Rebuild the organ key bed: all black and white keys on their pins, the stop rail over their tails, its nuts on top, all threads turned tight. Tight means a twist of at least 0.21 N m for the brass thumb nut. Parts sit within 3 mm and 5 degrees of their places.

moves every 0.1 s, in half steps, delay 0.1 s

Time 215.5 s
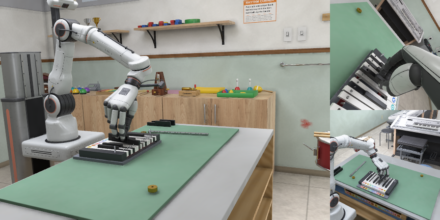C510 R454580558482598506462498408007t521554676i533582678m509581677r486561580l469560572e389473630

R499508498
R500508500
R498498501
Rt503519494i498490496m499491496
hold
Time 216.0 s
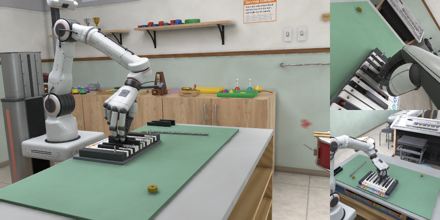C510 R454581558483598505462498408007t521554676i533582678m509581677r486561580l469560572e389473630

R500500500
hold
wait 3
R500498500
R500494500500500504500
R504492503501502506500
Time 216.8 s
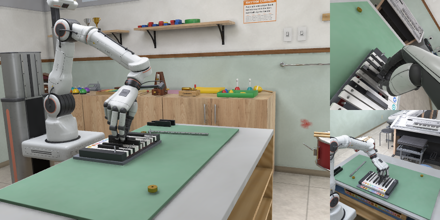C510 R454581558482598505462498408007t521554677i533582677m509581677r486561580l469560572e390473630

R504494503501502506500
hold
R498502501
R498506501
R498510501
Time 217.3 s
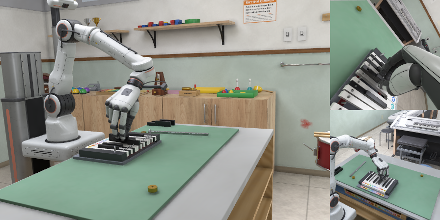C510 R454580559479598506461497408007t521554677i533582677m509581677r486561580l469560572e392473629

R498510501
R500496500
R500494500
hold
hold
